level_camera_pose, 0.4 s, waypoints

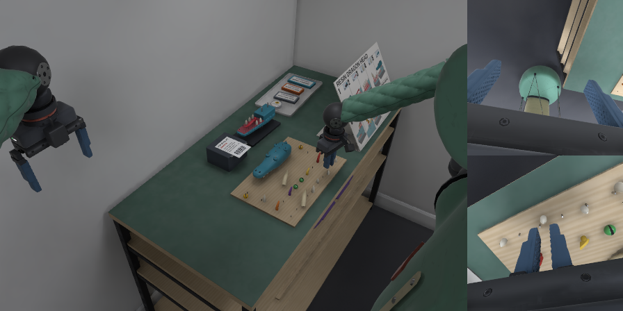R 309 946 1056, 0 100 1, -76 1 -65, 14. L -360 508 577, 0 100 0, 58 0 81, 110. Base. Camera 1007, -2 65 76, 100 4 0
R577736514500600501424501435014 L410627394500600500558500581110 B500500500

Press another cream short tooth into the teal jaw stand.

R579739513500600500424500435014 L410627395
